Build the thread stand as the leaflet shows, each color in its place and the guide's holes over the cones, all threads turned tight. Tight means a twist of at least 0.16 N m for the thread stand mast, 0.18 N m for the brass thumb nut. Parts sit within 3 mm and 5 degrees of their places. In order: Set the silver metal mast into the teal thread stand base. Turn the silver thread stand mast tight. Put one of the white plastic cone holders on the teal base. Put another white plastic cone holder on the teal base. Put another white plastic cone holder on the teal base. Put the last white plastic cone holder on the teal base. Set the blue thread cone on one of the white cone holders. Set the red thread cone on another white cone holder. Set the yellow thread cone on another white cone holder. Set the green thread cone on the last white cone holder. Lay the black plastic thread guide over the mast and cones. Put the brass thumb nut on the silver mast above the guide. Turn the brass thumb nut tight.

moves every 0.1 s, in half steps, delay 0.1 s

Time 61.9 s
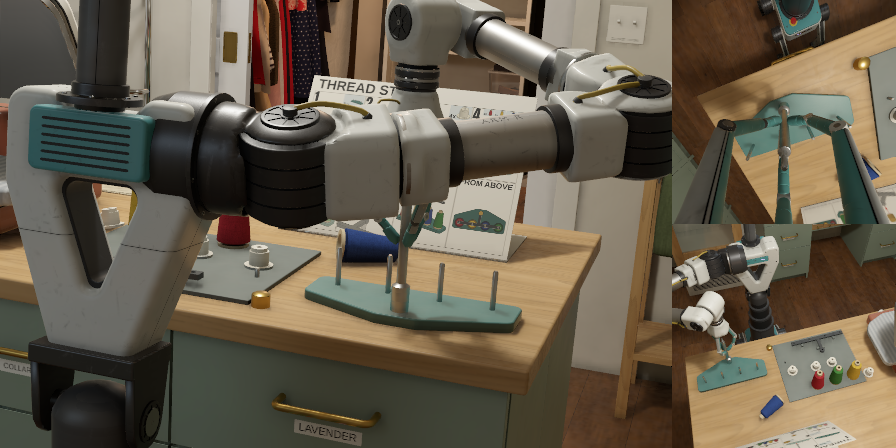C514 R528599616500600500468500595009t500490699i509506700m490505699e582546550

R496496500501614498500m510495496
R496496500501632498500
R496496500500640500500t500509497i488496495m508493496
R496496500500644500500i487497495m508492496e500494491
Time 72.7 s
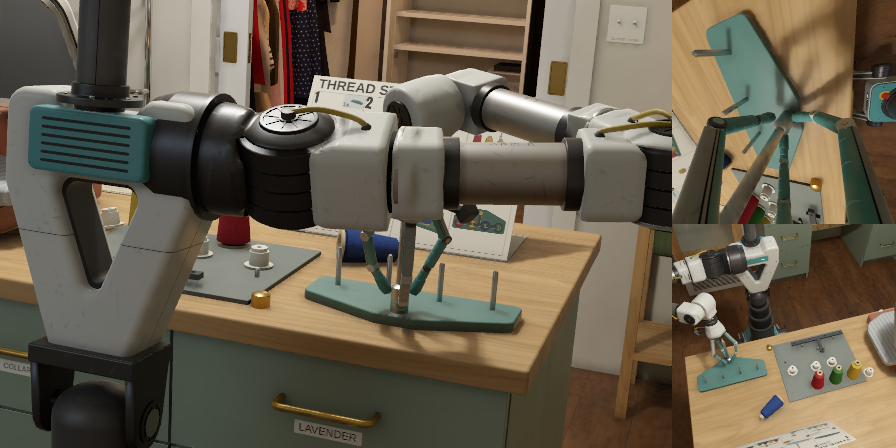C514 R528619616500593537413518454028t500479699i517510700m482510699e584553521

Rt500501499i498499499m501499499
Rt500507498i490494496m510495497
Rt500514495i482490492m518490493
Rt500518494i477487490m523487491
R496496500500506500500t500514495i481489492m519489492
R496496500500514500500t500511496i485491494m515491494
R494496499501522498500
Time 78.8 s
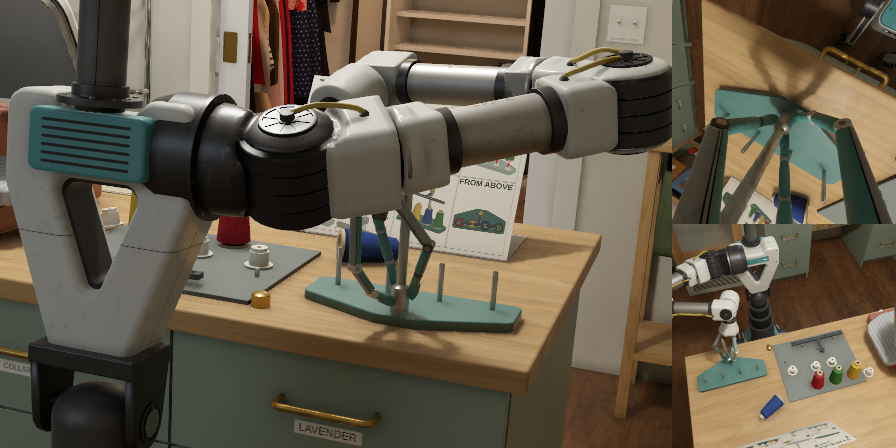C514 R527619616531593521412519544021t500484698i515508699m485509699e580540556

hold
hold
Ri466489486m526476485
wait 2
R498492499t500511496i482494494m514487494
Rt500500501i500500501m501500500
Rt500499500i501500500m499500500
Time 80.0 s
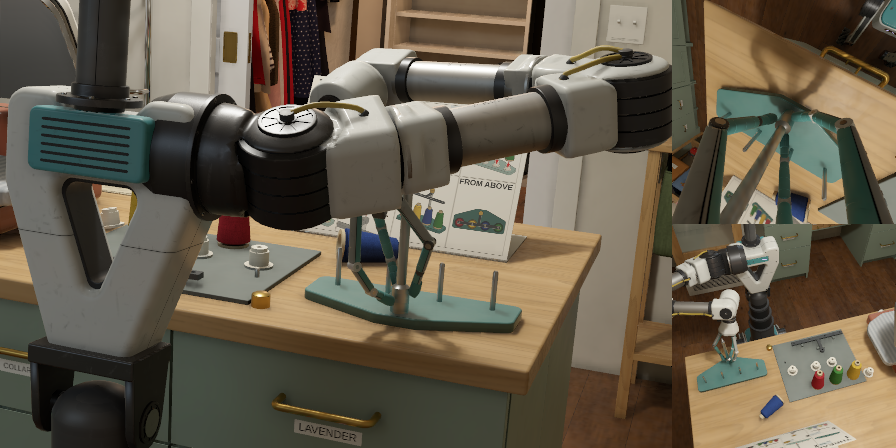C514 R528618616531593521413519544027t500481699i518509700m483511699e580540556

Rt500494501i505504500
Rm496501501
hold
R496500498m499500500
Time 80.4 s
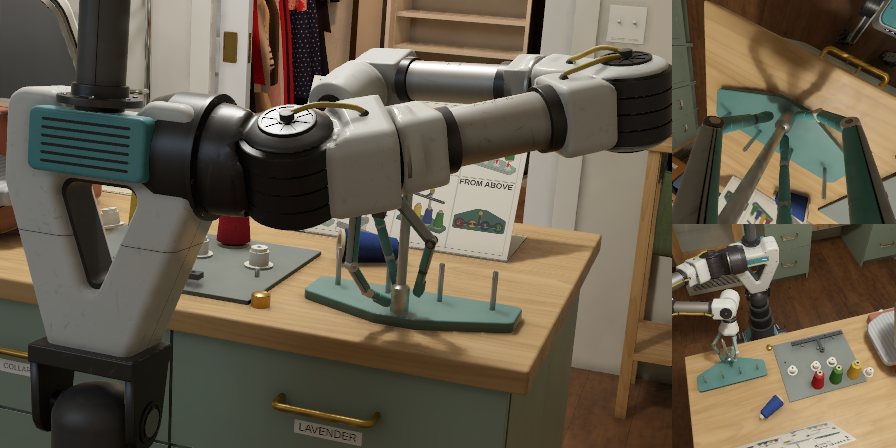C514 R527618616531593521413519544039t500474699i523513699m477513700e580540556

R496502498
hold
hold
hold
hold
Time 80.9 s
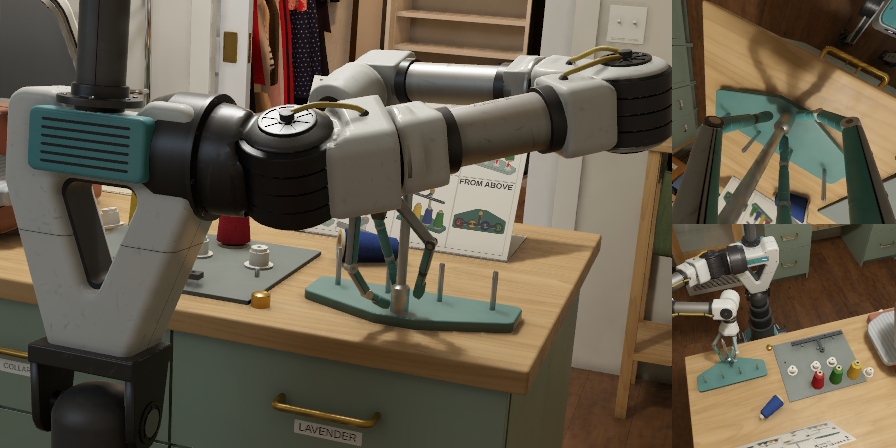C514 R527618616531593521413519544039t500474699i523513699m477513699e580540556

R498498499500496500500
R498498499500492500500
R499498497500482500500
R499498497500472500500e513508455
R500498496500462500500
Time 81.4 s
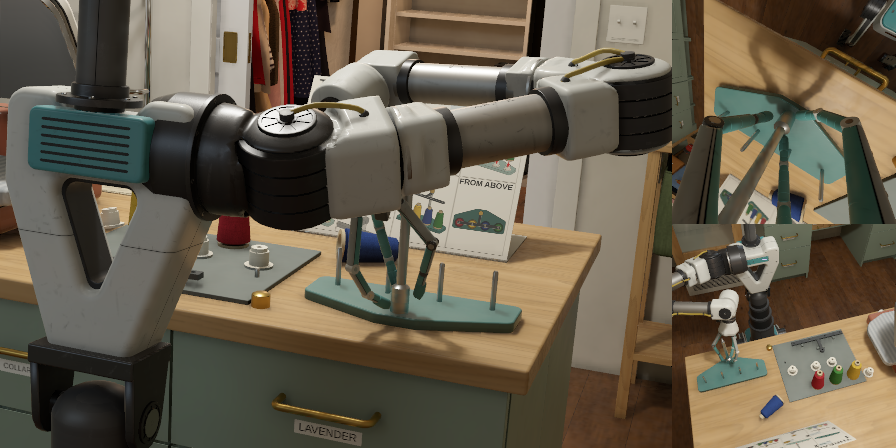C514 R527619616530593523410519540039t500474699i523513699m477513699e581540555

R500498496500456500500
R501498494500452500500
R500500496500450500500
R502498496500450500500
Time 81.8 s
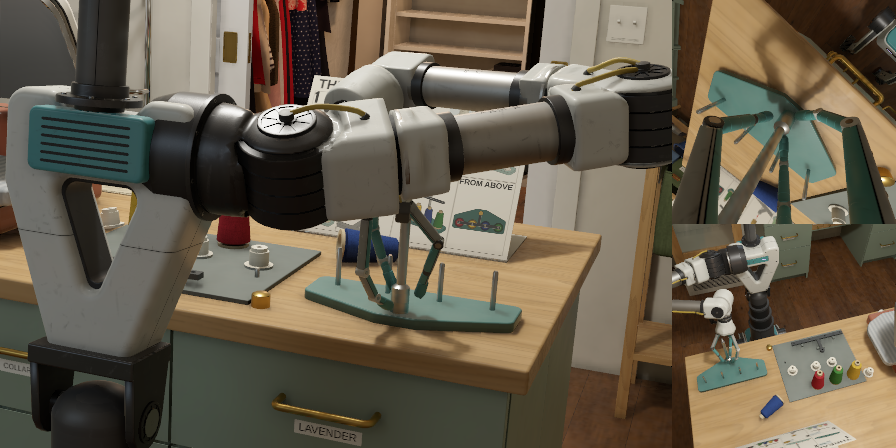C514 R528619616524593529403519518039t500474699i523513699m477513699e583542547

R502498496500450500500
R502498496500450500500
R502498496500450500500
R502498496500450500500
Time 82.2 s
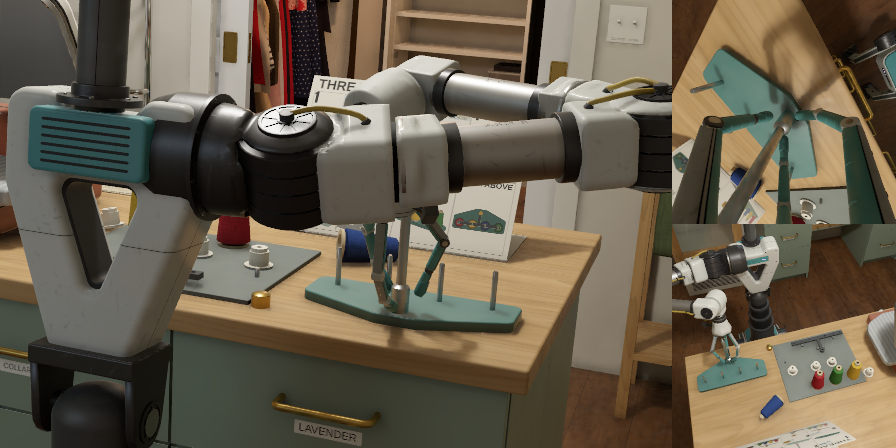C514 R528619616515593534402519492039t500474699i523513699m477513699e584546536

R504498497502452501500
R503498499502454501500
R503498499502458501500
R501498498501466498500
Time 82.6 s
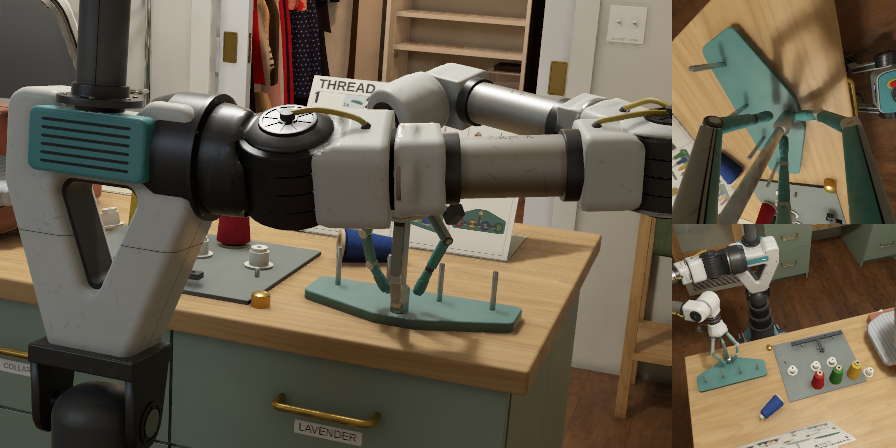C514 R528619616505593537407518467039t500474699i523513699m477513699e585551526

R498498499500476500500
hold
R498496499500494500500
hold
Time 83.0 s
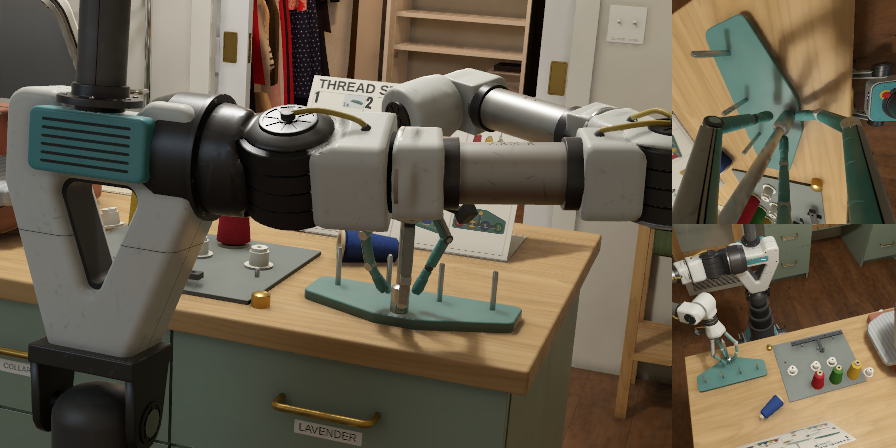C514 R528619616500593537413518455039t500474699i523513699m477513699e585553522

hold
hold
Rt500502500i498499500m502499500
Rt500504500i496498500m504498500
Rt500504500
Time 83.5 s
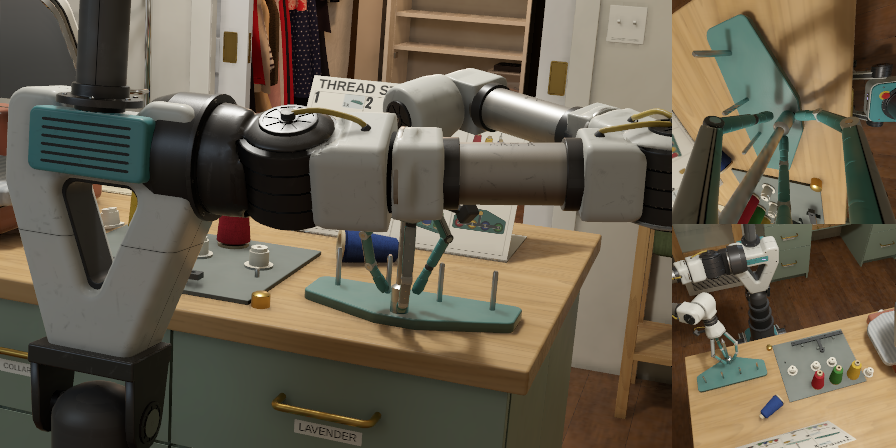C514 R528619616500593537413519455037t500476699i522512699m478512699e584553521

Rt500504500i496498500m504498500
Rt500504500i496498500m504498500
Rt500504500i496498500m504498500
Rt500504500i496498500m500500501
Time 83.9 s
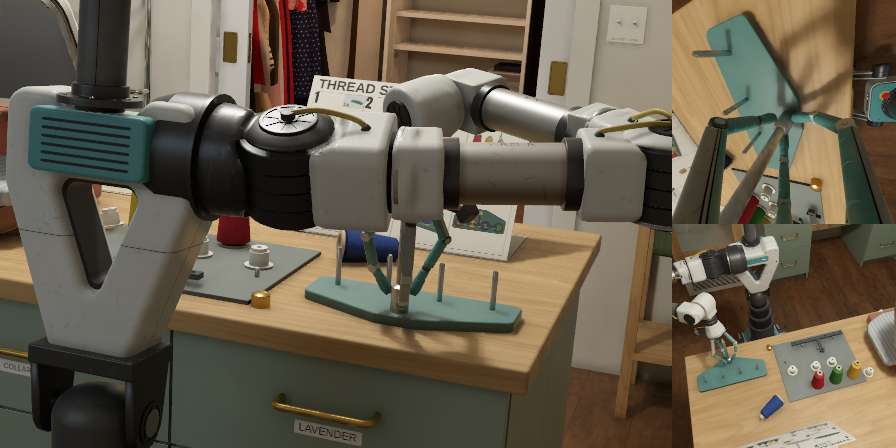C514 R528619616500593537413519455026t500481699i517510699m483510699e584553521

Rt500499500i496498500m499500500
Rt500505498i494496498m508495497
Rt500513496i485491494m517490494
Rt500516495i482489493m520489493
R496498500500508500500t500517494i480488491m521487491
R494498499500518500500i479488491m521487491
R494498499500526500500t500517494m522486491
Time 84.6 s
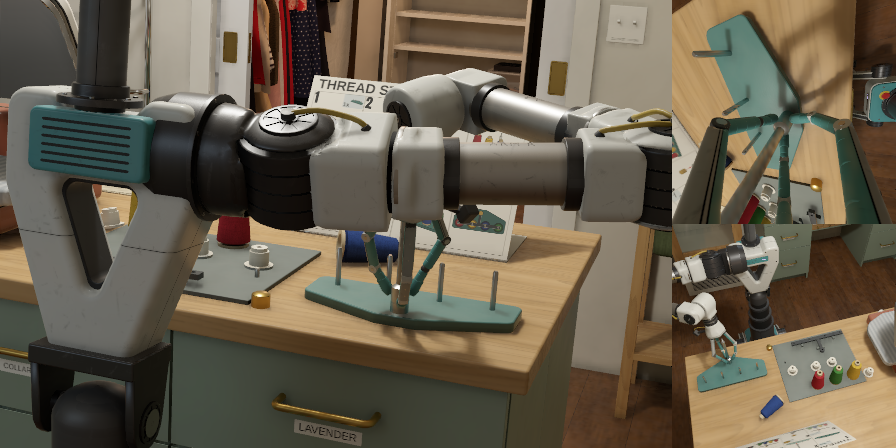C514 R528619616501593537412518455021t500483699i514508699m484509699e585553522

R494498499501528498500e499486520
R494498499501530498500
R494498499501528498500i479491492m519485492
R494498499500522500500m518484492
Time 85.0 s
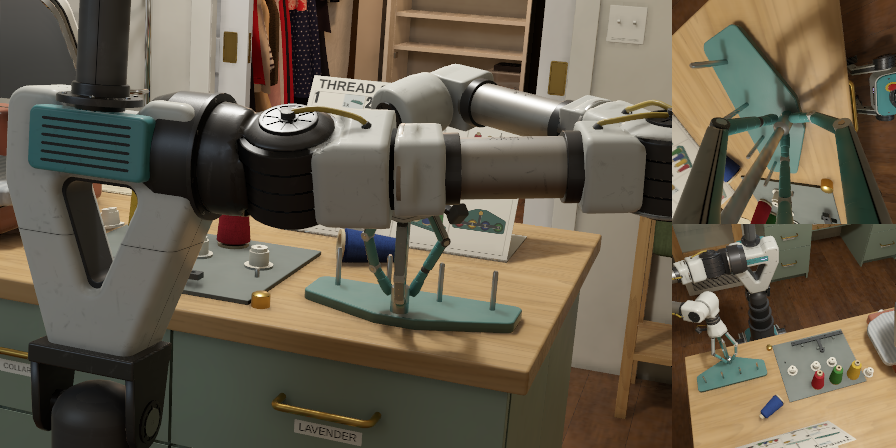C514 R528619616506593537407519468021t500483699i515506699m486511699e585551526

Rt500519493i475490490m520482490
Rt500521492i472489488m523480488
Rt500524491i469489487m525477487
hold
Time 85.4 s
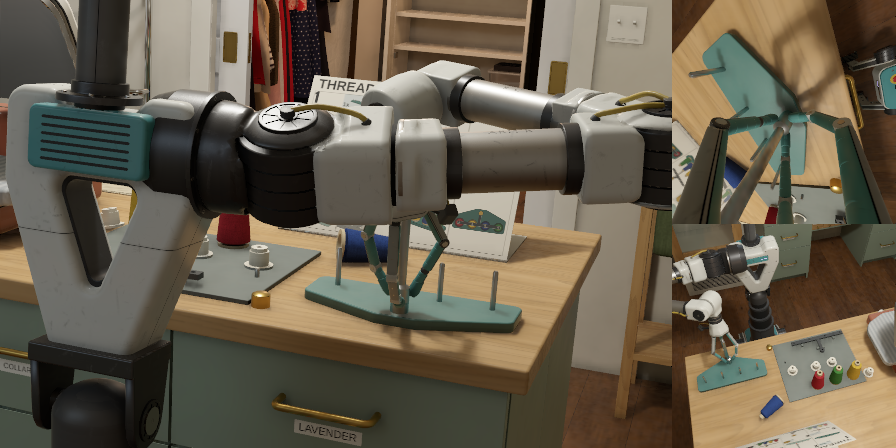C514 R528619616509593536405519476021t500483699i515505698m487511699e585549529

hold
Ri469490487m524476488
hold
R496498498501510498500i468490487
R496498500501518498500i468491487m523475487
R496498500500524500500
R496498500500526500500m523474487
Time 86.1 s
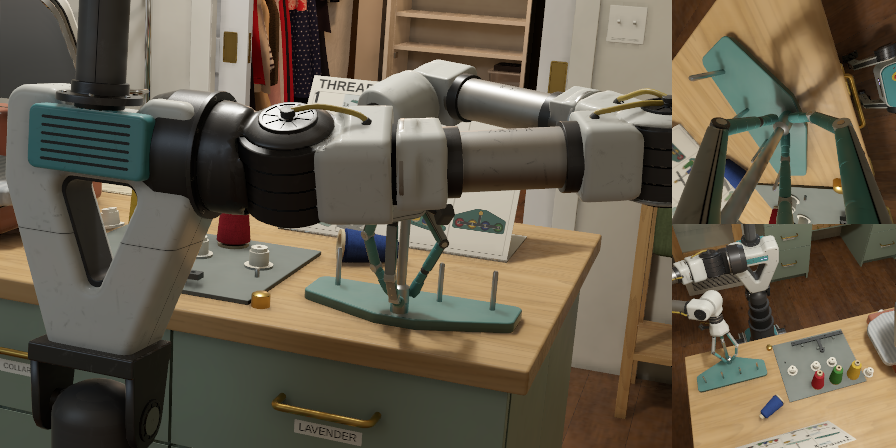C514 R528619616511593536404519481020t500483699i514506698m486511699e585549530

R496498500500528500500
R496498500500528500500i468492487m522473487e496484525
R496498500
Rm522472487
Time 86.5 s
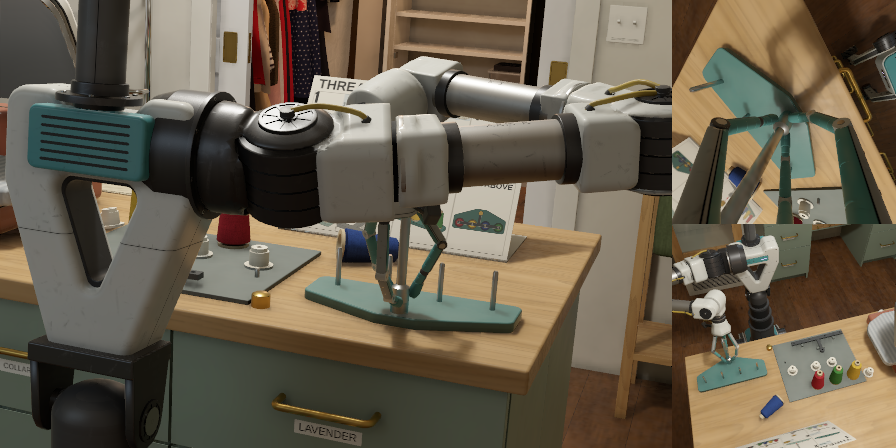C514 R528619616516593533402519494020t500483699i514505698m486511699e584547535

R498496499503506499500
Ri467493487m521471487
hold
Ri467494487m520469487
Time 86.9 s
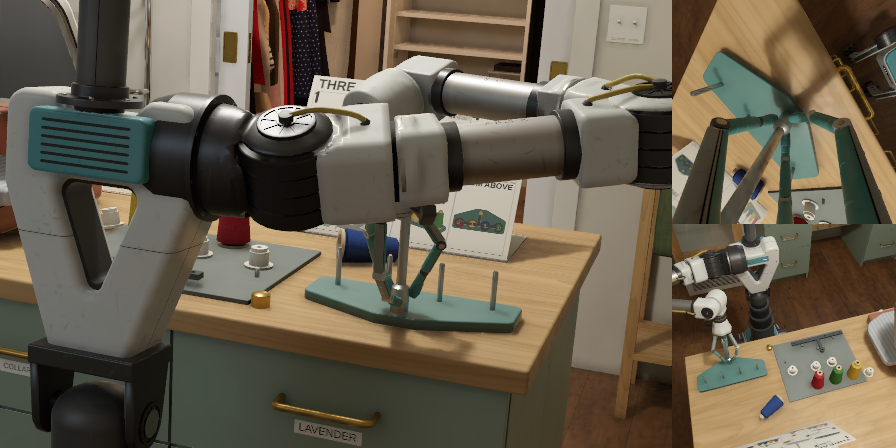C514 R528619616517593534402519497020t500483699i514506698m486511699e584546536

R497498501500502500500t500518493i476492491m519483491
R497496501t500506498i491498498m506492498
Rt500499500i500501500m499500500
Rt500499500i500501500m498500500
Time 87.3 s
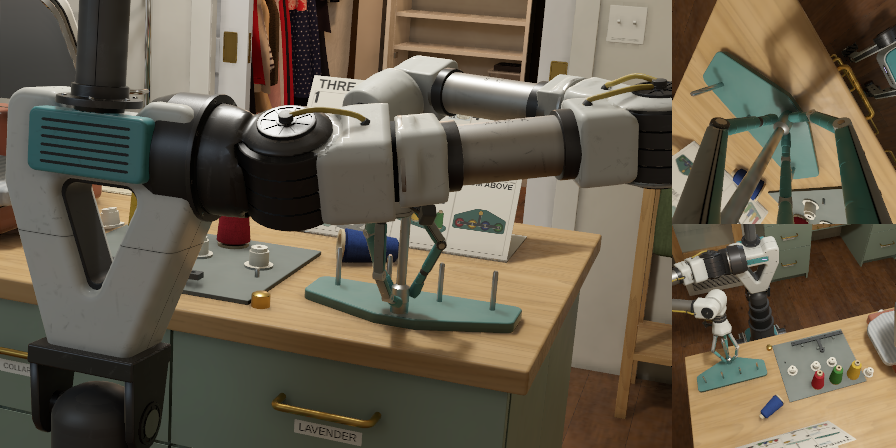C514 R528619616517593533402519498022t500483699i516506699m486512699e584546537

Rt500498500i501501500m498500500
Rt500498500i501501500m498500500
R496496498t500495500i504504500m495502500
Rt500494500i506506500m494501500
hold
R496496498t500497500i502503500m497500500
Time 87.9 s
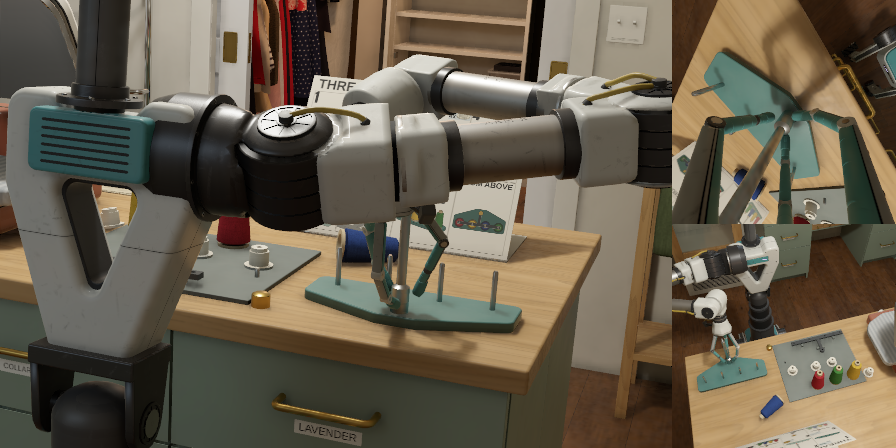C514 R528619616517593533402519498035t500476699i521510699m480514699e584545537

R496486498t500495500i503503500m495502500
R496472498
R496442498
R498412499
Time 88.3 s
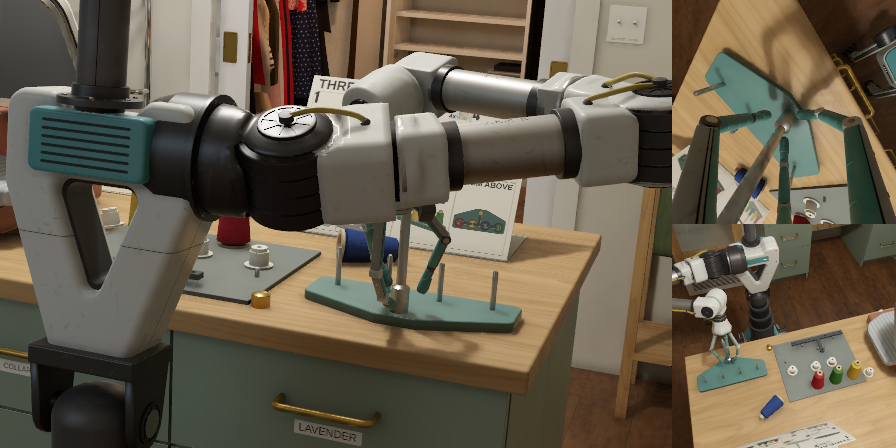C514 R528617616517593533402519498046t500470699i525515699m474515699e584545537

R497384501
R496366500
R496356500e491456495
R493352501e489448499
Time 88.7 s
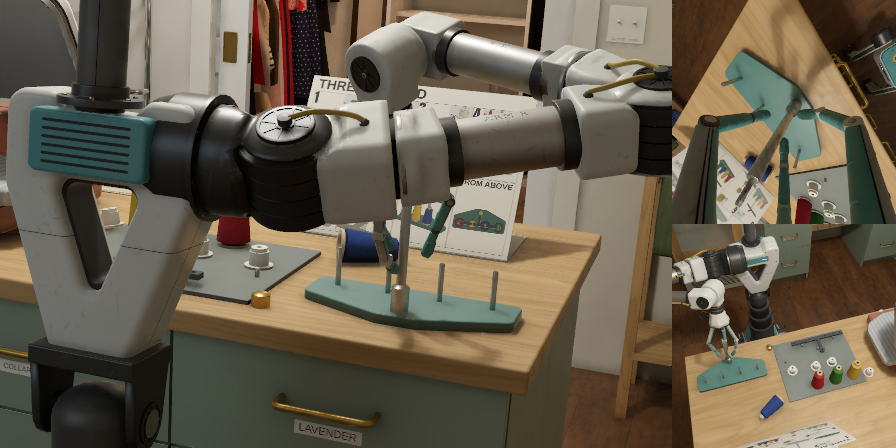C514 R528602616517593534402519498048t500470699i526515699m473516699e583541536

R486358509499490497500
R473376522499478493500
R449428545498458487500
R426484567496442482500
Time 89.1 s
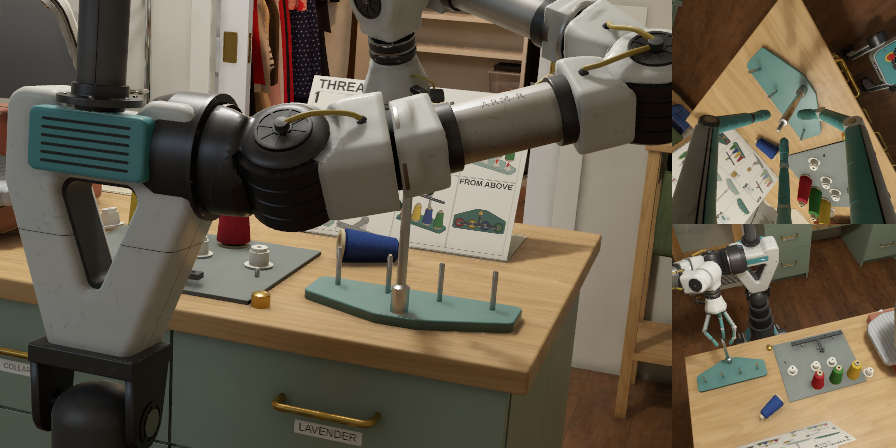C514 R527580617516593534402519494048t500470699i526515699m473516699e581532538

R413530583495428479500
R406554590497422480500e471486596
R406562590497420480500e472496594
R405564588500420479500
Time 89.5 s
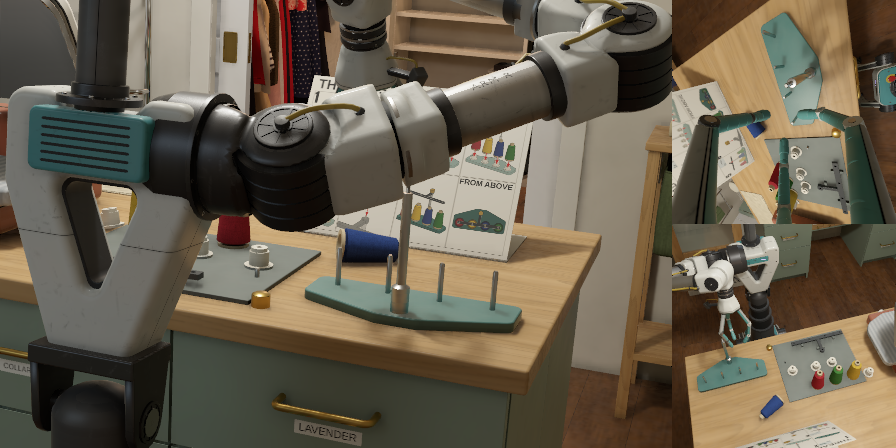C514 R515581629514592536412528462048t500470699i526515699m473516699e577527553

R405566588498422478500
R407566589498422478500
R406568590497422480500
R406568590497420480500e454528598
